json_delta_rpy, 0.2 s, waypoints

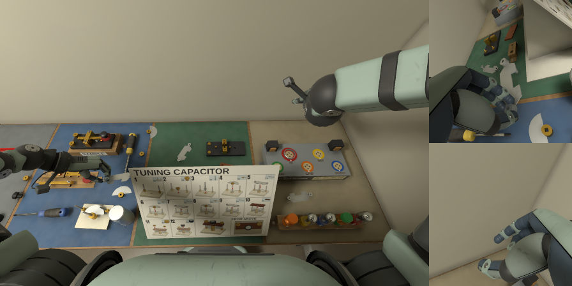R 543 -259 332, 53 19 -82, 56 -81 18, 18, tips 13 19 105, 13 60 106, 5 37 62, -8 34 55. L 361 374 136, -21 -20 -96, -52 85 -6, 6, tips 12 -27 104, 20 -46 105, 5 -45 105, -9 -36 47. Base. Head 0 58. Camera 123 2 748, 53 0 -85, 0 -100 0

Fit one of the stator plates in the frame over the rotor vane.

{"right": {"position": {"x": 0.4, "y": -0.2, "z": -0.2}, "thumb": {"thumb_x": 0.6, "thumb_y": -0.1, "thumb_z": 0.0}, "index": {"index_x": -0.1, "index_y": -0.1, "index_z": 0.0}, "middle": {"middle_x": -0.1, "middle_y": 0.0, "middle_z": 0.1}, "ring": {"ring_x": 0.0, "ring_y": 0.0, "ring_z": 0.1}}, "left": {"position": {"x": -33.7, "y": 46.1, "z": 7.6}, "rotation": {"roll": 4.3, "pitch": -5.7, "yaw": -6.7}, "grip": 0.00, "thumb": {"thumb_x": 0.9, "thumb_y": -10.5, "thumb_z": -3.5}, "index": {"index_x": -0.5, "index_y": 4.7, "index_z": -1.8}, "middle": {"middle_x": -0.4, "middle_y": 4.6, "middle_z": -2.2}, "ring": {"ring_x": 0.0, "ring_y": 0.4, "ring_z": 0.3}}, "base": {"forward": 0.0, "left": 0.1, "turn_left": 0.0}, "head": {"pan": -0.1, "tilt": -0.1}}
